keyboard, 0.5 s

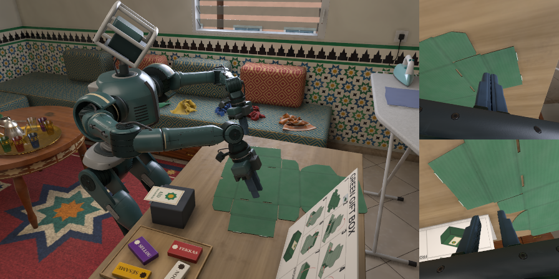R 136 615 810, 39 91 -16, 38 0 93, 29. L 144 622 1240, 26 95 -20, 73 -6 69, 0. Base. Camera 725, -1 47 88, 100 2 0

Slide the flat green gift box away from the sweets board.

R> d67 f31 s30 l1 x28 L> a13 f26 s15 k5 q13 l3
